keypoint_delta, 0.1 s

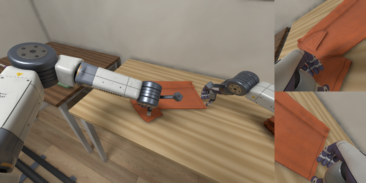R 369 461 453, 0 100 0, 1 0 100, 35, tips 15 22 124, 21 72 125, 4 72 125, -12 72 122, -28 75 110. L 54 452 381, 0 100 -1, -1 -1 -100, 35, tips 15 -22 124, 21 -72 125, 4 -72 125, -12 -72 122, -28 -75 110. Base. Camera 511, 0 66 75, 100 0 0

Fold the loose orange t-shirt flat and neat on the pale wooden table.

R501510498499500496499500505t500500500i500500500m500500500r500500500l500500500 L503517494500500496501500505t500500500i500501500m500499500r500499500l500500500 B500500500
